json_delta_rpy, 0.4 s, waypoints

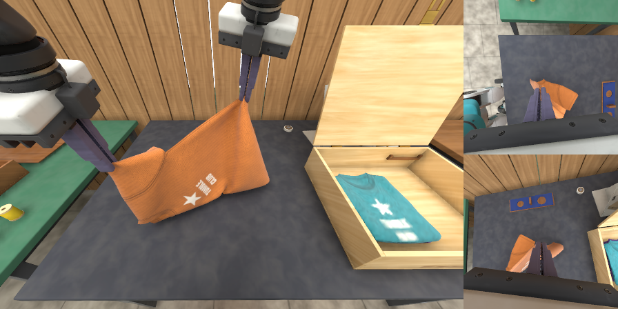R 553 -36 1133, 34 6 -94, -24 -96 -15, 3. L 370 248 1068, 15 10 -98, 98 8 16, 4. Base. Head 0 42. Camera 154 0 1287, 74 0 -67, 0 -100 0

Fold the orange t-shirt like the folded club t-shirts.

{"right": {"position": {"x": 24.3, "y": -13.9, "z": 32.2}, "rotation": {"roll": 1.7, "pitch": -2.2, "yaw": -4.5}, "grip": 0.00}, "left": {"position": {"x": 32.7, "y": -7.8, "z": 40.6}, "rotation": {"roll": 2.5, "pitch": -4.3, "yaw": 0.4}, "grip": 0.05}, "head": {"pan": 0.1, "tilt": 0.0}}
